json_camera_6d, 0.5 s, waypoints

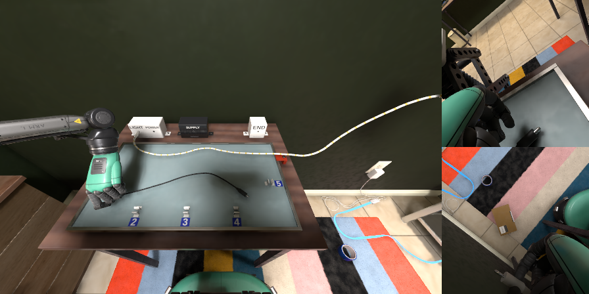R 581 -133 390, -3 -7 100, 3 100 7, 0, tips 18 35 106, 19 57 107, 6 45 63, -10 43 56, -22 41 51. L -311 140 435, 0 70 71, -10 -71 70, 15, tips 17 -26 106, 17 -68 108, 6 -43 74, -10 -41 66, -21 -39 60. Base. Head 0 35. Camera 430, 0 -69 -72
{"right": {"position": [0.581, -0.133, 0.390], "rotation": [0.999, -0.032, 0.026, 0.030, 0.997, 0.075], "gripper": 0.000, "thumb": [0.018, 0.035, 0.106], "index": [0.019, 0.057, 0.107], "middle": [0.006, 0.045, 0.063], "ring": [-0.010, 0.043, 0.056], "little": [-0.022, 0.041, 0.051]}, "left": {"position": [-0.311, 0.140, 0.435], "rotation": [-0.995, 0.067, -0.068, -0.095, -0.710, 0.698], "gripper": 0.015, "thumb": [0.017, -0.026, 0.106], "index": [0.017, -0.068, 0.108], "middle": [0.006, -0.043, 0.074], "ring": [-0.010, -0.041, 0.066], "little": [-0.021, -0.039, 0.060]}, "base": [0.000, 0.000, 0.000], "head": [0.002, 0.614]}

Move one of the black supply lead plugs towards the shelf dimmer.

{"right": {"position": [0.581, -0.133, 0.390], "rotation": [0.999, -0.031, 0.027, 0.029, 0.997, 0.074], "gripper": 0.000, "thumb": [0.021, 0.051, 0.098], "index": [0.023, 0.040, 0.094], "middle": [0.006, 0.044, 0.063], "ring": [-0.010, 0.043, 0.056], "little": [-0.021, 0.041, 0.052]}, "left": {"position": [-0.312, 0.157, 0.454], "rotation": [-0.995, 0.067, -0.068, -0.096, -0.710, 0.698], "gripper": 0.015, "thumb": [0.017, -0.026, 0.107], "index": [0.017, -0.068, 0.108], "middle": [0.006, -0.043, 0.074], "ring": [-0.010, -0.041, 0.066], "little": [-0.021, -0.039, 0.059]}, "base": [0.000, 0.000, 0.000], "head": [0.003, 0.615]}
